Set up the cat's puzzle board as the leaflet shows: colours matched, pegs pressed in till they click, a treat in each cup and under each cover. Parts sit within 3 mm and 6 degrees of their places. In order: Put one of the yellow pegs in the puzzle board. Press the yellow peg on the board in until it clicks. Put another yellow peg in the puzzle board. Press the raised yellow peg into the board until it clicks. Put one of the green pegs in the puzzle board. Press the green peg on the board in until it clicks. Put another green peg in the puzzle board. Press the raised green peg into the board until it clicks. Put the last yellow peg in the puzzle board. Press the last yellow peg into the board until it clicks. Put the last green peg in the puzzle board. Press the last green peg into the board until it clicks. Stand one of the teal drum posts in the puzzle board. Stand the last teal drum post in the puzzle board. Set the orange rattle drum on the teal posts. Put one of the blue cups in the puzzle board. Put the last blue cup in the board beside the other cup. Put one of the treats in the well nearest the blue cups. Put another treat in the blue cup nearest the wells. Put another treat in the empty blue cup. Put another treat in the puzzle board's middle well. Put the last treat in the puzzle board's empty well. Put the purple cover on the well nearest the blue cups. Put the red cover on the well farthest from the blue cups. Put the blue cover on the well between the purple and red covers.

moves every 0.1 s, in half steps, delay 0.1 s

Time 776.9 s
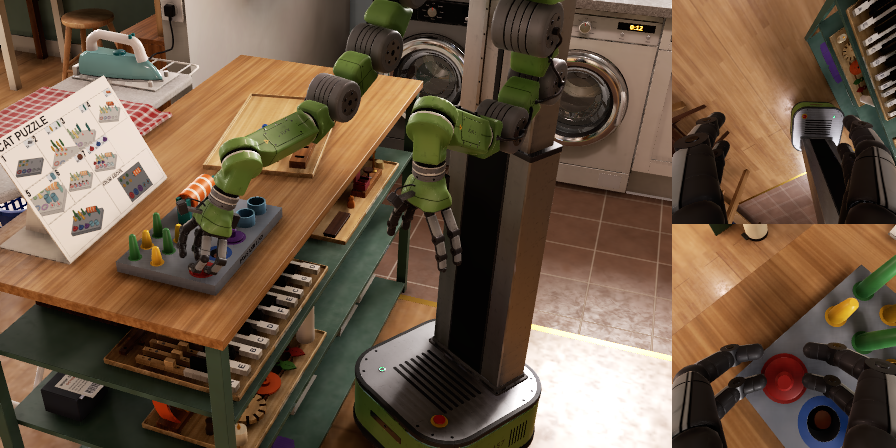C532 R428742599458588477453500588038t518473631i518527631m482527630r482473631e502678674 L544709571500600500442500582126t518574647i518426647m482426647r482574647e587674629

R501478502
R500470503
R500464503
R497454512500502500500
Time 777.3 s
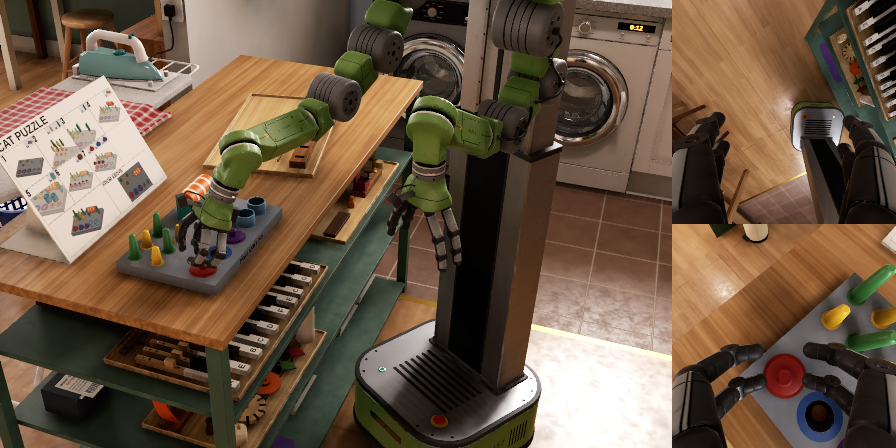C532 R428737599458588477452500588038t518473631i518527631m482527630r482473631e502678674 L544709571500600500442500582126t518574647i518426647m482426647r482574647e587674629

R488440527500506500500
R476436551502514499500
R465442577502522499500
R459456594500526497500
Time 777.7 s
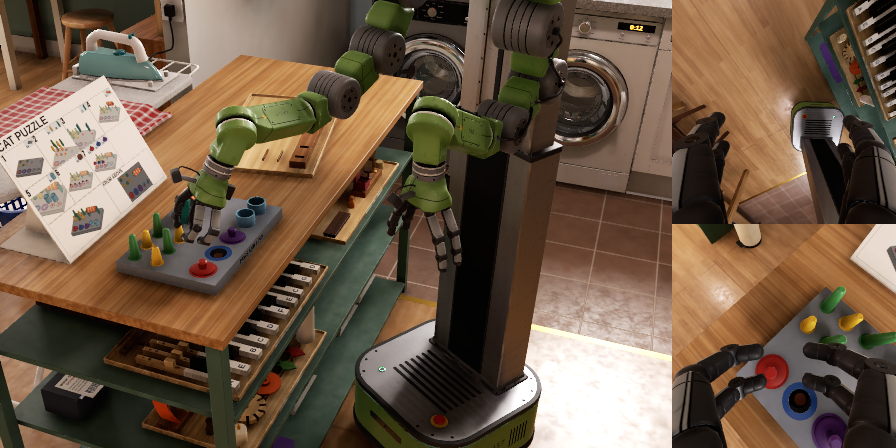C532 R425725606456588480459500591038t518473631i518527631m482527630r482473631e502677677 L544709571500600500442500582126t518574647i518426647m482426647r482574647e587674629

R456468601502528496500
R457476605503530498500
R461482607503532498500
R465486609503532498500
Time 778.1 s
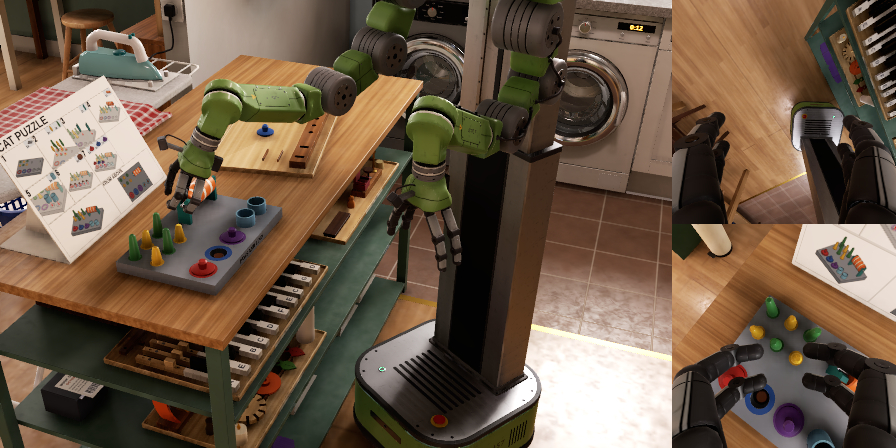C532 R416719627455589489478500598038t518473631i518527631m482527630r482473631e500679685 L544709571500600500442500582126t518574647i518426647m482426647r482574647e587674629

R468488610502532499500
R470494613500532497500
R474496615502534496500
R479496614502534496500
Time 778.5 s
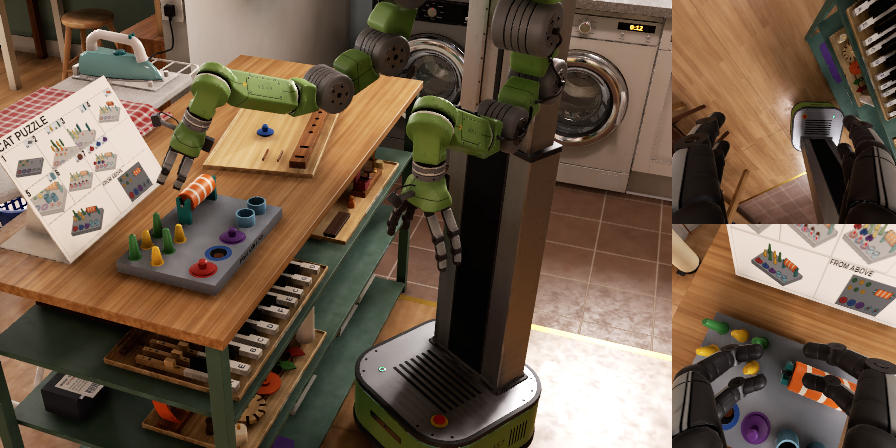C532 R409717650455589500500501600038t518473631i518527631m482527630r482473631e498681693 L544709571500600500442500582126t518574647i518426647m482426647r482574647e587674629

R483496613500534497500
R487500615502534499500
R491502614503536498500
R497502615502536496500
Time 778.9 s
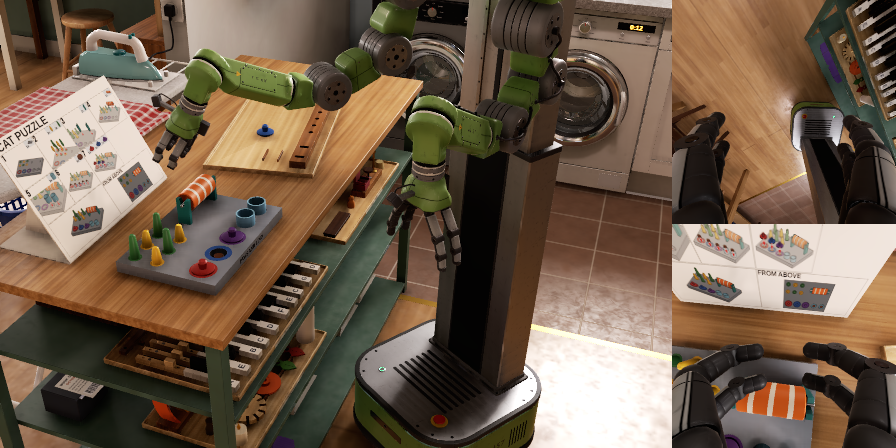C532 R406717675458590510525500597038t518473631i518527631m482527630r482473631e498682701 L544709571500600500442500582126t518574647i518426647m482426647r482574647e587674629

R500500616500536497500
R504504615500536497500
R509506614500536497500
R513506613500538497500
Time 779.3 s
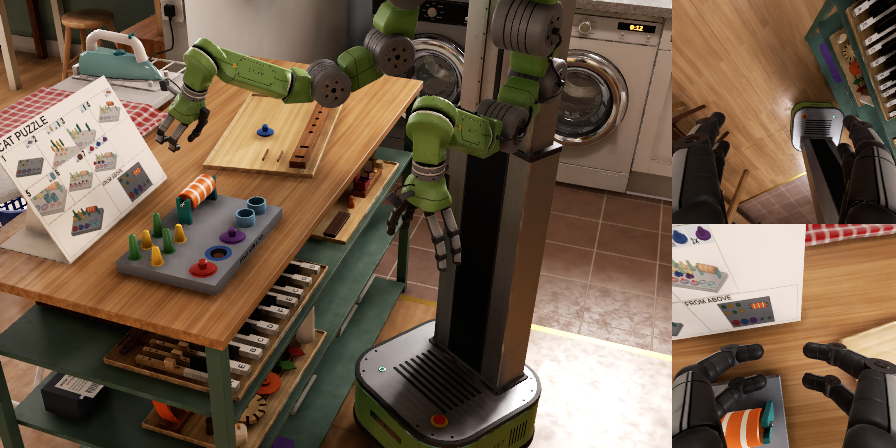C532 R406717702465591521552500586038t518473631i518527631m482527630r482473631e498684711 L544709571500600500442500582126t518574647i518426647m482426647r482574647e587674629

R519508611500538497500
R523506610500538497500
R529508611500538497500
R535510609499540498500
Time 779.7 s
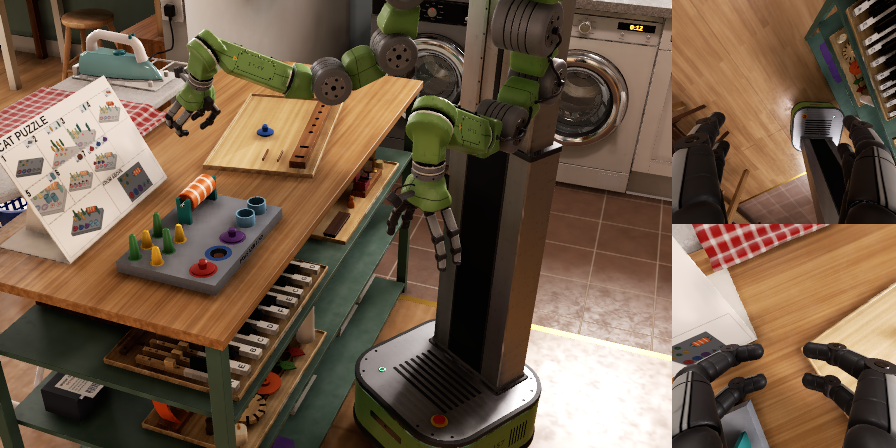C532 R410719722472592528571500571038t518473631i518527631m482527630r482473631e500685716 L544709571500600500442500582126t518574647i518426647m482426647r482574647e587674629

R540512605499540498500
R545512602499538498500
R548512599499540498500
R553516596500540497500
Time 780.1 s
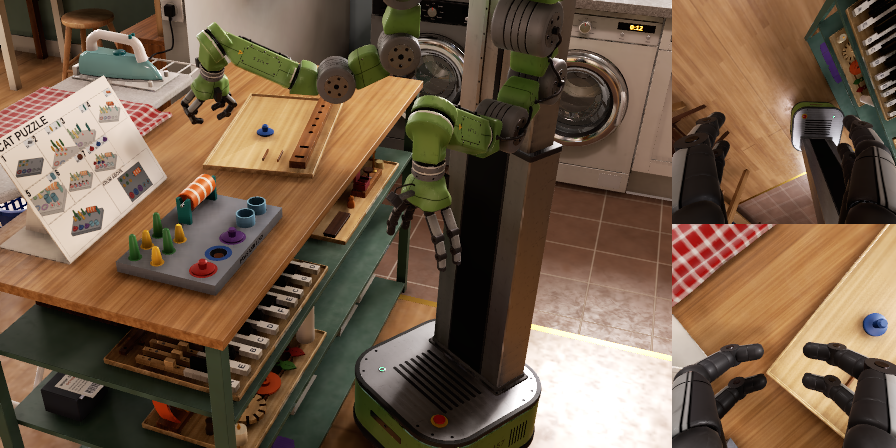C532 R419722745482593533588500548038t518473631i518527631m482527630r482473631e503687724 L544709571500600500442500582126t518574647i518426647m482426647r482574647e587674629

R556518590500540497500
R560518585500540500500
R563518580498538501500
R568522576499538498500
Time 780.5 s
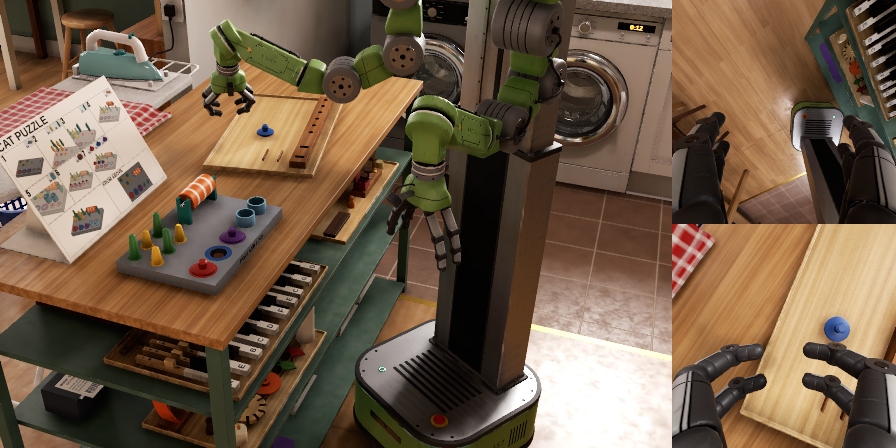C532 R431726764492593536598500521038t518473631i518527631m482527630r482473631e508689729 L544709571500600500442500582126t518574647i518426647m482426647r482574647e587674629

R570526572499540498500
R570530565499538498500
R564530554500532500500
R553532540500526500500
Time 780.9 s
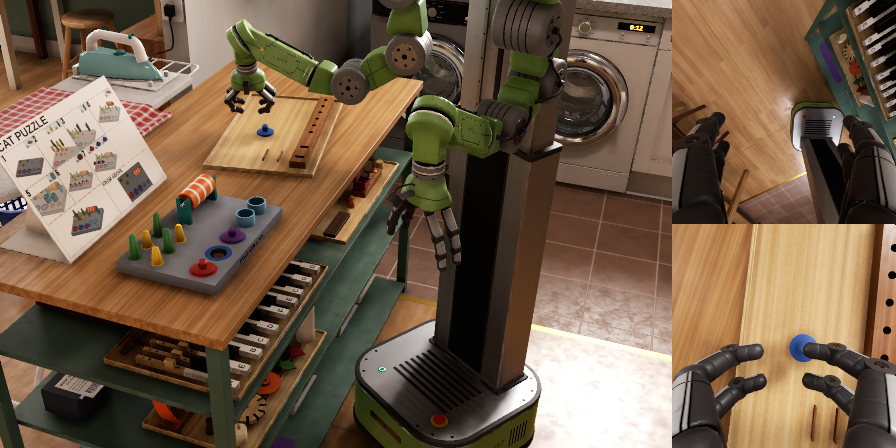C532 R446732778502594535600500494038t518473631i518527631m482527630r482473631e514692733 L544709571500600500442500582126t518574647i518426647m482426647r482574647e587674629

R540532530500520500500
R526528518500514500500
R514522509
R507512502500502500500
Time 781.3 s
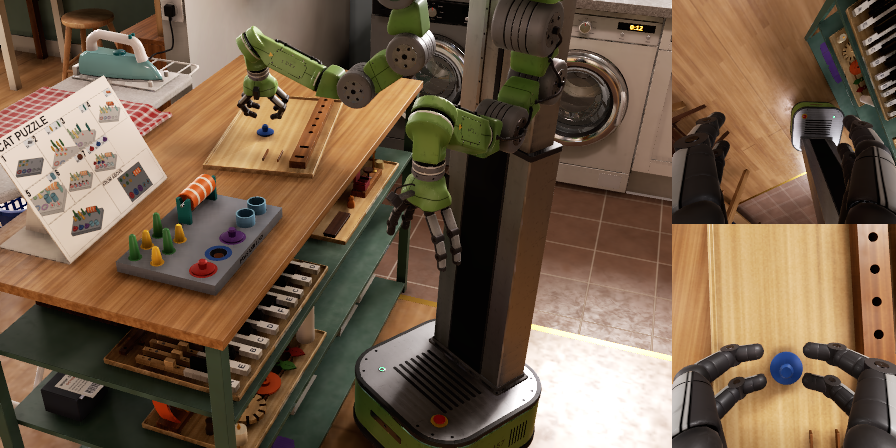C532 R453738784506594534598500480038t518473631i518527631m482527630r482473631e518695734 L544709571500600500442500582126t518574647i518426647m482426647r482574647e587674629

hold
R502500499
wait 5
R503498498
hold
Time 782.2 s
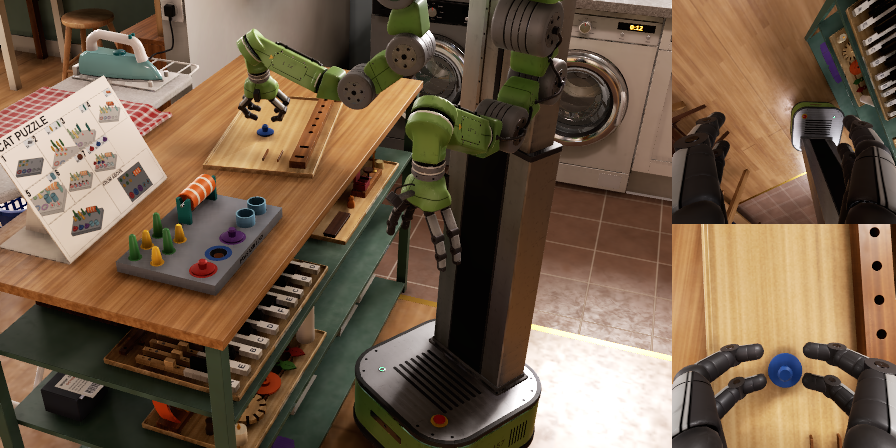C532 R453740784507594534598500480038t518473631i518527631m482527630r482473631e519696734 L544709571500600500442500582126t518574647i518426647m482426647r482574647e587674629

hold
R503500500i500499500r500501500
R503506500t500505500i500495500m500495500r500505500
R503516500
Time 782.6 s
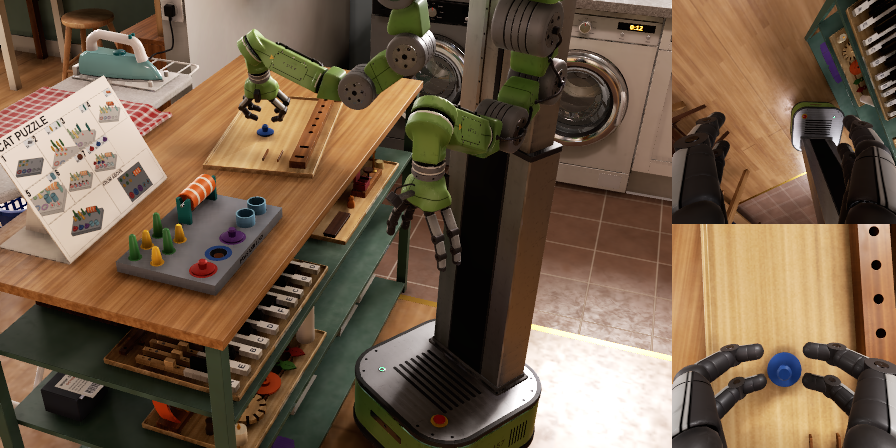C532 R453740783507594534598500480037t518473631i518526631m482527630r482473631e519696733 L544709571500600500442500582126t518574647i518426647m482426647r482574647e587674629

R503522500i500495500m500495500r500505500
R503526500t500503500i500495500m500495500r500505500
R503522500i500495500m500495500r500505500
R503516500t500502500i500495500m500495500r500505500
